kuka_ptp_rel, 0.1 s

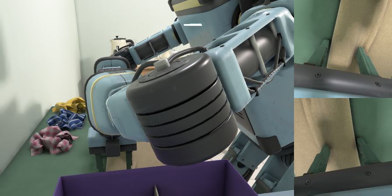R joints 90 16 -88 104 66 -82 -3, 397 26 796, 0 16 -99, 100 1 0, 59. L joints 98 44 -97 119 70 -70 -11, 400 137 797, 1 -17 -98, -100 -2 -1, 59. Torso joints 416. Base. Camera 371 716 1153, -10 -95 -28, -99 11 -4

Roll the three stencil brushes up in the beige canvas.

R: PTP_REL {A1 0.02, A2 -0.02, A3 0.04, A4 -0.15, A5 0.09, A6 0.01, A7 -0.15}
R: GRIP(54.4)
L: PTP_REL {A1 -0.01, A2 -0.07, A3 0.02, A4 -0.24, A5 0.07, A6 0.04, A7 -0.18}
L: GRIP(55.1)
